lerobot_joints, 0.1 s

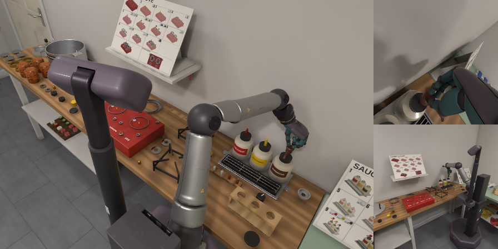R joints -27 34 -45 73 -9 61 62, 628 -102 214, 0 0 -100, 39 -92 0, 4, tips 15 36 124, 23 56 125, 6 56 125, -10 41 66, -22 39 60. Torso joints 615. Base. Camera -252 -216 942, 61 46 -65, 64 -77 5
{"j1.pos": -27.2, "j2.pos": 34.0, "j3.pos": -44.7, "j4.pos": 73.2, "j5.pos": -9.1, "j6.pos": 60.9, "j7.pos": 62.3, "grip.pos": 5, "thumb_x.pos": 14.9, "thumb_y.pos": 36.4, "thumb_z.pos": 124.4, "index_x.pos": 23.3, "index_y.pos": 55.5, "index_z.pos": 125.1, "middle_x.pos": 6.2, "middle_y.pos": 56.0, "middle_z.pos": 125.1, "ring_x.pos": -9.8, "ring_y.pos": 40.7, "ring_z.pos": 66.0, "little_x.pos": -21.6, "little_y.pos": 39.0, "little_z.pos": 59.9, "t1.pos": 615.5, "forward.pos": 0.0, "left.pos": 0.0, "turn_left.pos": 0.0}

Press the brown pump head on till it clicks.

{"j1.pos": -27.4, "j2.pos": 34.2, "j3.pos": -44.7, "j4.pos": 73.7, "j5.pos": -9.2, "j6.pos": 60.4, "j7.pos": 62.7, "grip.pos": 0, "thumb_x.pos": 15.7, "thumb_y.pos": 41.9, "thumb_z.pos": 121.5, "index_x.pos": 22.8, "index_y.pos": 52.9, "index_z.pos": 124.1, "middle_x.pos": 6.2, "middle_y.pos": 52.9, "middle_z.pos": 124.0, "ring_x.pos": -9.8, "ring_y.pos": 40.7, "ring_z.pos": 64.9, "little_x.pos": -21.0, "little_y.pos": 39.1, "little_z.pos": 58.9, "t1.pos": 615.5, "forward.pos": 0.0, "left.pos": 0.0, "turn_left.pos": 0.0}
